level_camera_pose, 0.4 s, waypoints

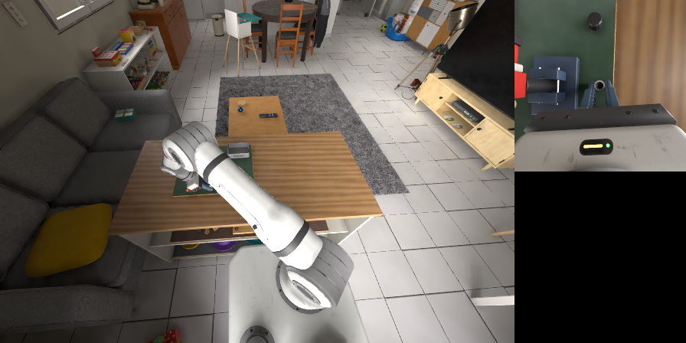R -243 781 499, 49 87 9, 19 -1 -98, 16. Base. Camera 1580, 0 80 60, 100 0 0
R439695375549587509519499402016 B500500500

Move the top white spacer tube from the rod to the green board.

R439695375549587509519500402034
